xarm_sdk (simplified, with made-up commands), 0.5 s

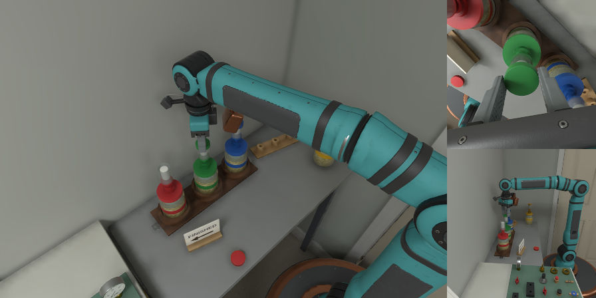R 618 21 1027, 0 0 -100, 71 -71 0, 42. Camera 194 389 1595, 46 -50 -73, -75 -67 -2
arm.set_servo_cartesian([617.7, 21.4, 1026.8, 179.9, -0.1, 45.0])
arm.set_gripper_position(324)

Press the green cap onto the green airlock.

arm.set_servo_cartesian([618.5, 21.7, 1019.9, 180.2, 0.0, 45.0])
arm.set_gripper_position(248)
